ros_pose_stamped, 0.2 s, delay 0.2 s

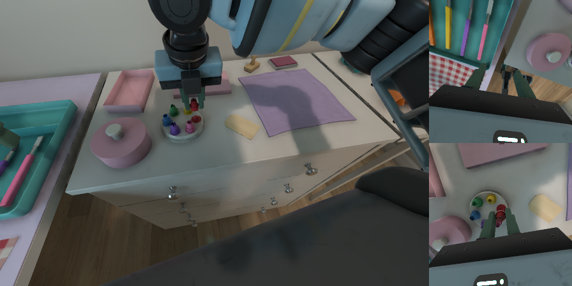R 519 -66 891, 17 -2 -98, -15 -99 -1, 22. L 453 260 957, 1 0 -100, 0 -100 0, 60. Base. Head -18 55. Camera 228 -22 1142, 55 -18 -82, -31 -95 0
right_pose: {position: {x: 0.5191, y: -0.0659, z: 0.8914}, orientation: {x: 0.993, y: -0.076, z: 0.088, w: 0.003}}
right_gripper: {position: 0.0216}
left_pose: {position: {x: 0.4534, y: 0.2601, z: 0.9568}, orientation: {x: -1.000, y: -0.002, z: -0.004, w: 0.002}}
left_gripper: {position: 0.0601}
base: {forward: 0.0000, left: 0.0000, turn_left: 0.000}
head: {pan: -0.314, tilt: 0.960}

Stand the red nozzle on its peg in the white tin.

right_pose: {position: {x: 0.5199, y: -0.0659, z: 0.8890}, orientation: {x: 0.993, y: -0.076, z: 0.088, w: 0.002}}
right_gripper: {position: 0.0186}
left_pose: {position: {x: 0.4535, y: 0.2601, z: 0.9572}, orientation: {x: -1.000, y: -0.002, z: -0.004, w: 0.002}}
